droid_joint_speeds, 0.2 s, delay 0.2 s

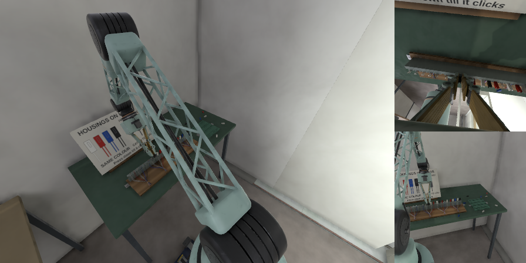R joints 12 56 90 -7 69 -8, 680 -177 93, -58 0 -81, 1 -100 -1, 10. Torso joints 181. Camera 34 145 820, 49 -58 -64, -76 -64 0

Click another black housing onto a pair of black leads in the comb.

[0.00, -0.02, 0.00, 0.00, 0.01, 0.00, 1.00, 0.001]
